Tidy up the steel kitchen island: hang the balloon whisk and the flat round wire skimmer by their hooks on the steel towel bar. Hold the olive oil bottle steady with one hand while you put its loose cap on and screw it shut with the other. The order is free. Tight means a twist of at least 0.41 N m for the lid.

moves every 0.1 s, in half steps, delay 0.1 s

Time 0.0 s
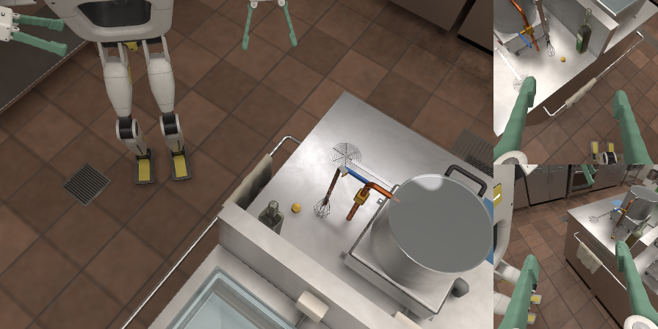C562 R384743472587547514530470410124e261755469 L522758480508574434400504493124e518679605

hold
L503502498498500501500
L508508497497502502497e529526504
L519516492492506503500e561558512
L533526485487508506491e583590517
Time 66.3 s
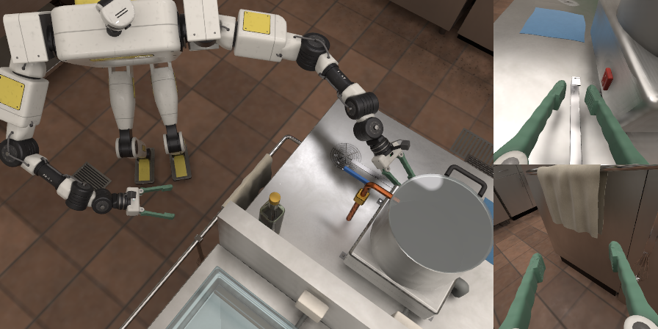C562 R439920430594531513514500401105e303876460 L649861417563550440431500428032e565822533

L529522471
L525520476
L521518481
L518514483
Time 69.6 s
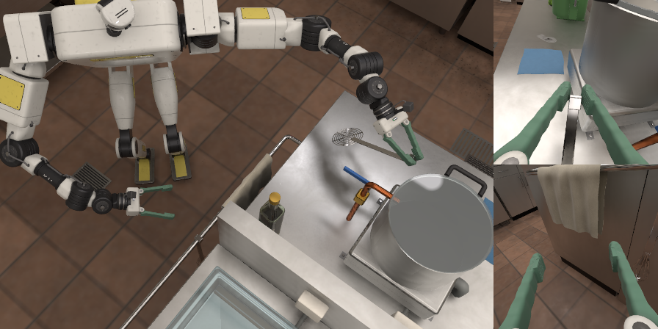C562 R439920430594531513514500401105e303876460 L637818424554540426420500441017e567811545

L440434543496512498500
L437438547496512498500
L436438548496512498500
L436438548496512498500e491486554
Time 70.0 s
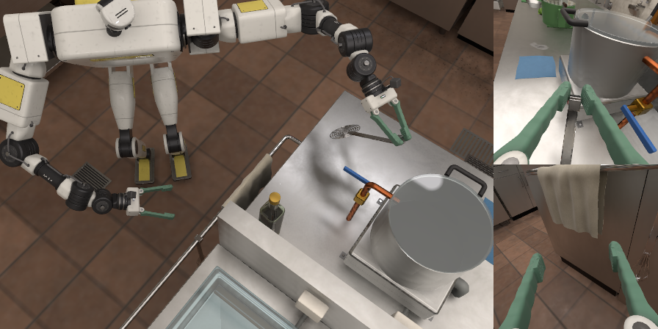C562 R439920430594531513514500401105e303876460 L624805434549536421415500447017e566806559

L436436545494514499500
L440434543494514499500
L441432542494516499500
L440430540494516499500
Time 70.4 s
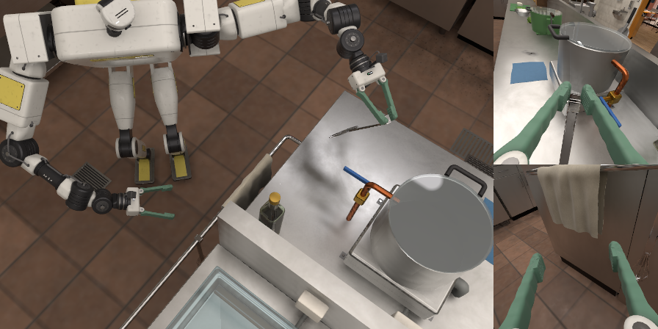C562 R439920430594531513514500401105e303877460 L611791443543532415411500455017e563803571

L433436537494516499500e494502523
L423444530497518499500e496500515
L412456523500520500500e497498509
L404468518503520501500
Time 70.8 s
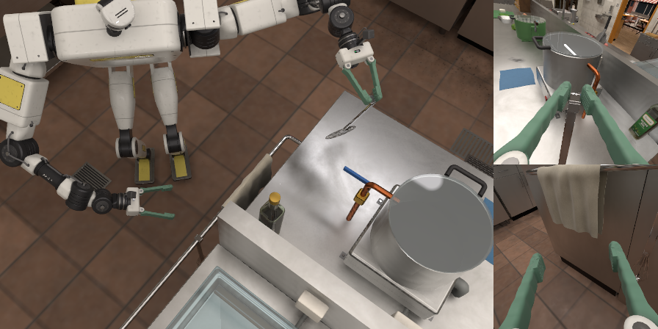C562 R439920430594531513514500401105e303876460 L595778451533529410406499466016e562802577

L405476513503520501500
L417484510503518501500e503502491
L441490506503514501500e503500493
L463494503503510501500e500494500
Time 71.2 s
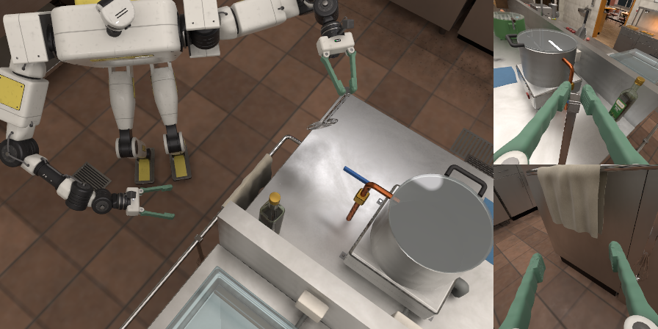C562 R439920430594531513514500401105e303877460 L577774454521530407403500478016e562802577

L481498501
hold
hold
hold
hold
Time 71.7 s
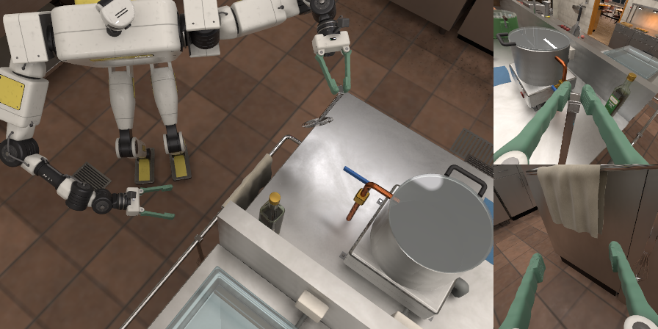C562 R439920430594531513514500401105e303876460 L574773454518531407402500481016e562801577

hold
L500498500
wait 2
L498500501
hold
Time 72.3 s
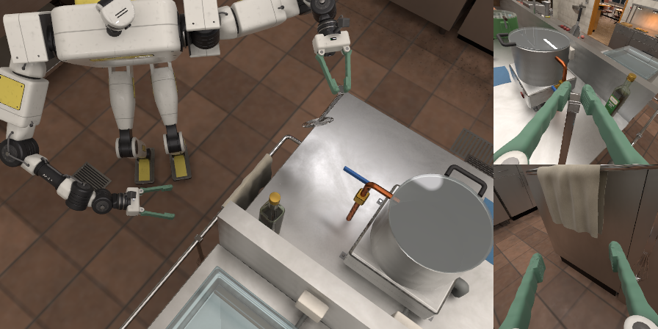C562 R439920430594531513514500401105e303876460 L574773454518531407402500481016e562801576

L498498501
L490498499500504500500
L474498498500508500500e495492511
L450496497500514500500e493486514
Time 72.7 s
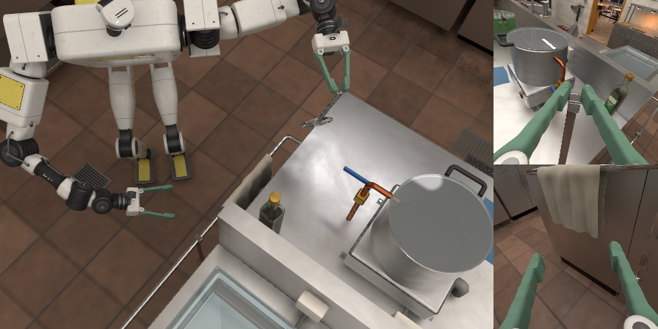C562 R439920430594531513514500401105e303876460 L572773454516531406402500483016e562801577

L426496497503522501500e499496503
L406498496503528501500e505504489
R499498498 L396504492503532501500e506506484
R499488498 L391508491502532499500e508510483
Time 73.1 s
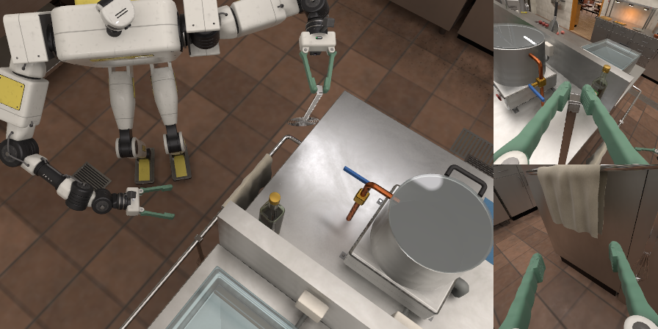C562 R439920430594531513514500401105e303877460 L555773453501532405400499499016e561800577

R499476498499498503492 L391516491502532499500e508514480
R498452497499494506500 L391522491502532499500e507512481
R498428494498492508477 L394528489504534499500e507506481
R497406492498490511500 L396534488504532499500e506504484
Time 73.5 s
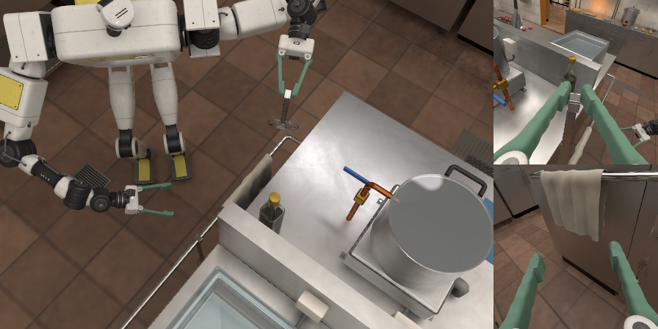C562 R439912430593533515516500401103e303874458 L532776451480533408402500521016e563802574

R497396492496488512470 L397540487503532501500e505508482
R496390493496488512500 L400542487502530499500
R496390493497488514482 L402546486502530499500
R497390492497488514500 L403550485502530499500
